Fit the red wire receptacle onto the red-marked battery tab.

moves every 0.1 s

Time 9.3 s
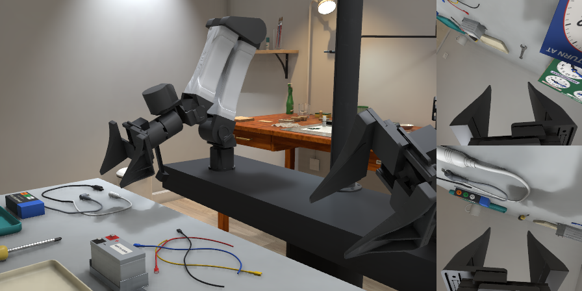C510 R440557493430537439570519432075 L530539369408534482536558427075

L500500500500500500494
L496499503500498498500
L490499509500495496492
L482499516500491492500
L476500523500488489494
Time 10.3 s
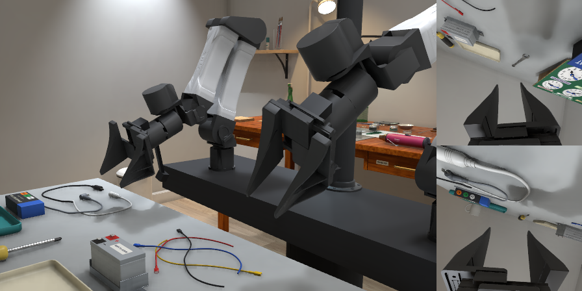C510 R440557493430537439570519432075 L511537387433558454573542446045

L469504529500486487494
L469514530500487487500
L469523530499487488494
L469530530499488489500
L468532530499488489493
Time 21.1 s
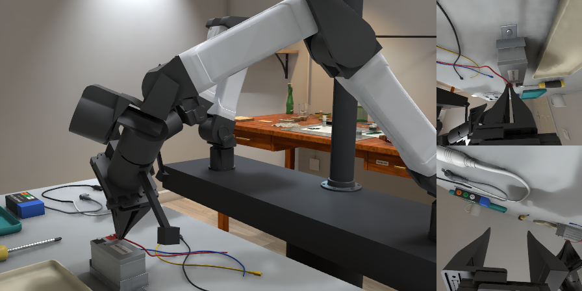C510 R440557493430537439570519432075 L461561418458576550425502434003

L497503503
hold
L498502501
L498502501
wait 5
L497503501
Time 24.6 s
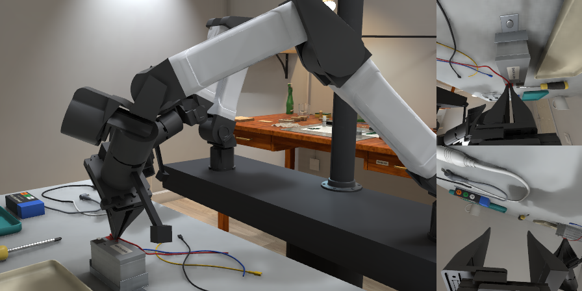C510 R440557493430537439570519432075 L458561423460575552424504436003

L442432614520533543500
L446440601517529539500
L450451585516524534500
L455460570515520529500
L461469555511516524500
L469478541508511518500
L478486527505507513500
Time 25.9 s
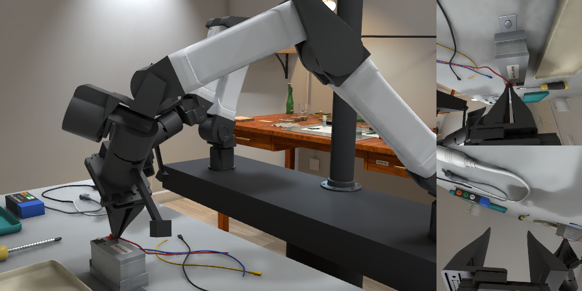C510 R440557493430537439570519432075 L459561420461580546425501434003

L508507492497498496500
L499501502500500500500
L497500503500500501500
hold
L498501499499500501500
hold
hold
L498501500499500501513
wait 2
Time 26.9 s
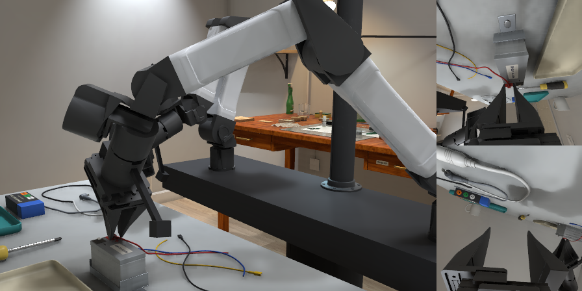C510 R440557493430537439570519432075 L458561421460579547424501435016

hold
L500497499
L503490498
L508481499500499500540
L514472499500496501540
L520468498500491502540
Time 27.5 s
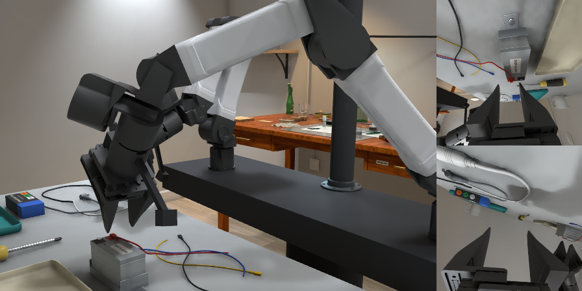C510 R440557493430537439570519432075 L461556421459579546426501433051

L525468497501486502524
L528471498501483502500
L529474499501482502500
L526479498501483501500
L519484500500488501500
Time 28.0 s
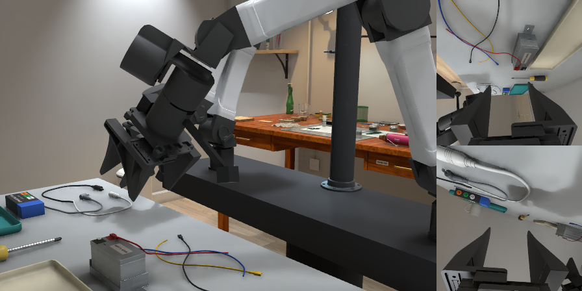C510 R440557493430537439570519432075 L474542420446577535446500416075

L511490501500493501500
hold
L502498501
hold
hold
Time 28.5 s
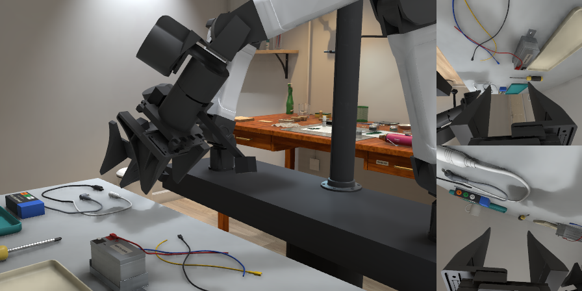C510 R440557493430537439570519432075 L477540420444577532451501413075

hold
L500497500
hold
hold
hold
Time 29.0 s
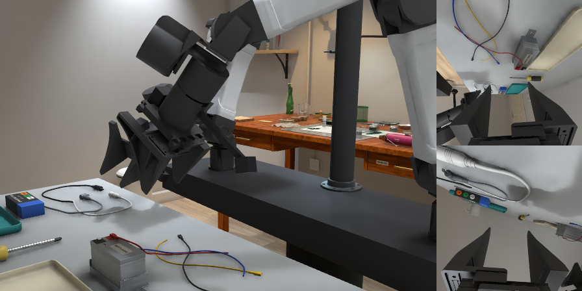C510 R440557493430537439570519432075 L477541420444577532451501413075

hold
hold
hold
hold
hold
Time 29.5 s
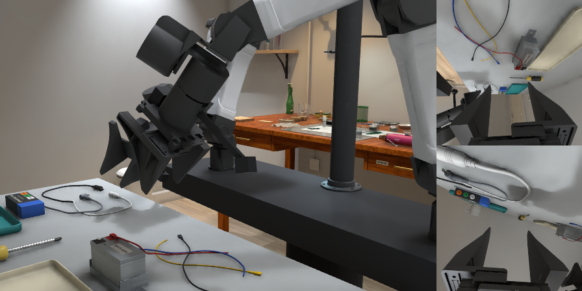C510 R440557493430537439570519432075 L477541420444577532451501413075

done
